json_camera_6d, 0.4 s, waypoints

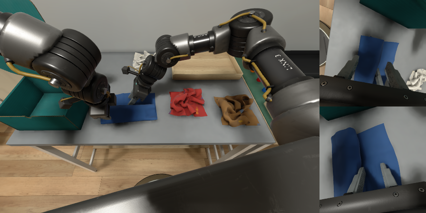R -135 -29 624, -56 55 62, -8 -78 62, 38. L -196 5 506, -13 27 96, -7 -96 26, 66. Base. Head -14 55. Camera 514, 0 -57 -82
{"right": {"position": [-0.135, -0.029, 0.624], "rotation": [-0.828, -0.296, -0.476, -0.077, -0.781, 0.620], "gripper": 0.038}, "left": {"position": [-0.196, 0.005, 0.506], "rotation": [-0.989, 0.038, -0.142, -0.074, -0.963, 0.258], "gripper": 0.066}, "base": [0.000, 0.000, 0.000], "head": [-0.243, 0.961]}

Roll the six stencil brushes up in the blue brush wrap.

{"right": {"position": [-0.136, -0.039, 0.606], "rotation": [-0.829, -0.285, -0.482, -0.077, -0.795, 0.602], "gripper": 0.038}, "left": {"position": [-0.200, -0.022, 0.536], "rotation": [-0.992, 0.041, -0.122, -0.072, -0.963, 0.261], "gripper": 0.066}, "base": [0.000, 0.000, 0.000], "head": [-0.243, 0.961]}
